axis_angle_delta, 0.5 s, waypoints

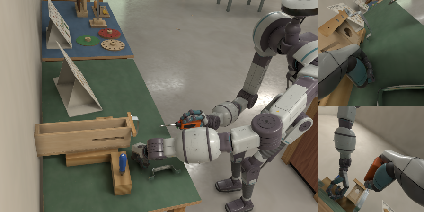R 635 131 930, 97 22 -8, 2 25 97, 36, tips 26 30 154, 30 87 155, 5 85 154. L 880 265 800, 1 -1 -100, -44 90 -1, 0, tips 25 -48 133, 28 -65 136, 9 -55 80. Base. Camera 1146 1197 1888, -26 -76 -60, -97 23 13

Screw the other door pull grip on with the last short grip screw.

right position: -0.7 2.2 -8.5; rotation: 0.99 0.12 -0.01 6.1; gripper: 2.0; thumb: 0.0 2.8 -0.8; index: 0.0 -1.8 -0.4; middle: 0.0 -0.7 -0.3
left position: 0.1 0.0 0.0; thumb: 0.0 -0.3 -0.1; index: 0.1 0.4 -0.2; middle: 0.0 0.0 0.0
base: 0.0 0.0 0.0
